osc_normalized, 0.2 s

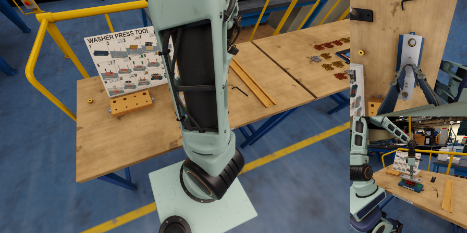R 368 -190 138, 0 0 -100, -92 -39 0, 25. Base. Camera -15 111 626, 50 -18 -85, -34 -94 0

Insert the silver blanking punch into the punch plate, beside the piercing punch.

[0.001, 0.000, -0.030, 0.000, 0.000, 0.000, 0.76, 0.000, 0.000, 0.000]
